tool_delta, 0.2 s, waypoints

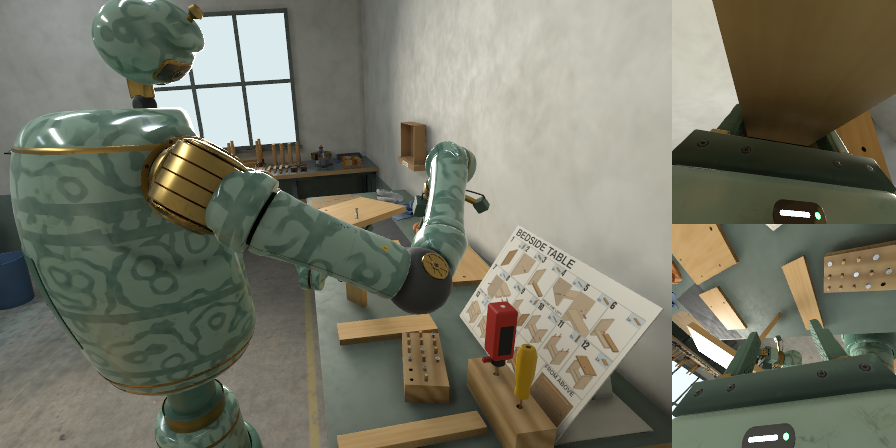R 184 323 808, -12 88 46, -11 45 -89, 69. L 44 373 1062, 67 -47 58, -65 1 76, 76. Base. Camera 1443, -2 32 95, 100 7 0

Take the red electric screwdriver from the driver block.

R530546482502499535500 L500500499500499501490 B500500500
